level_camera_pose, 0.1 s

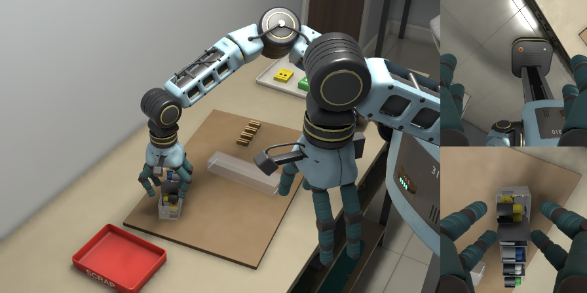R -122 939 1055, 1 100 0, -100 1 10, 53, tips 19 -34 131, 19 34 131, -19 27 131, -19 -27 131. L 127 566 578, 0 100 0, -32 0 95, 112, tips 19 66 131, 19 -66 131, -19 -66 131, -19 66 131. Base. Camera 1040, 0 61 79, 100 0 0
R470735514501600500400501510053t500500500i500500500m500500500r500500500 L532642395500600500468500595112t500500500i500500500m500500500r500500500 B500500500

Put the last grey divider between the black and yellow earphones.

R470741514501600500400501510052i500499500m500494499r500507499 L532642394
